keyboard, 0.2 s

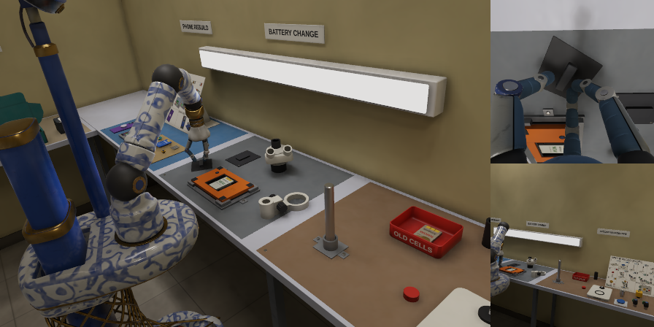R -263 679 1444, 0 100 0, 100 0 10, 19, tips 0 -38 146, 7 4 147, -7 4 147. Base. Camera 715, -6 45 89, 99 12 0

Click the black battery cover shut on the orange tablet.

> f11 x17 thumb 0 2 1
